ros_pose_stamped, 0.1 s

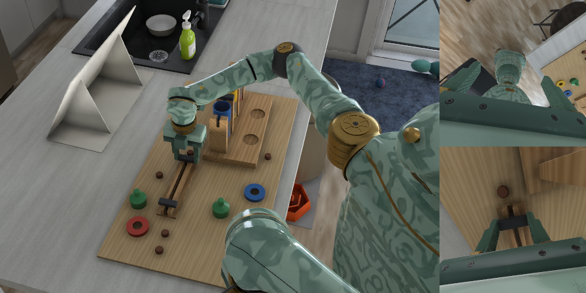R 305 -605 961, -1 0 -100, -78 62 1, 49. L 435 49 1297, 0 0 -100, 0 -100 0, 110. Base. Camera 599 312 1983, -28 -64 -71, -92 40 0
right_pose: {position: {x: 0.3048, y: -0.6045, z: 0.9610}, orientation: {x: 0.434, y: -0.901, z: -0.003, w: 0.006}}
right_gripper: {position: 0.0489}
left_pose: {position: {x: 0.4353, y: 0.0488, z: 1.2973}, orientation: {x: -1.000, y: -0.001, z: 0.000, w: 0.000}}
left_gripper: {position: 0.1100}
base: {forward: 0.0000, left: 0.0000, turn_left: 0.000}

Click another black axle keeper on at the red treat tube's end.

right_pose: {position: {x: 0.3051, y: -0.6047, z: 0.9949}, orientation: {x: 0.434, y: -0.901, z: -0.002, w: 0.005}}
right_gripper: {position: 0.0359}
left_pose: {position: {x: 0.4353, y: 0.0490, z: 1.2973}, orientation: {x: -1.000, y: -0.001, z: 0.000, w: 0.000}}
base: {forward: 0.0002, left: 0.0001, turn_left: 0.000}
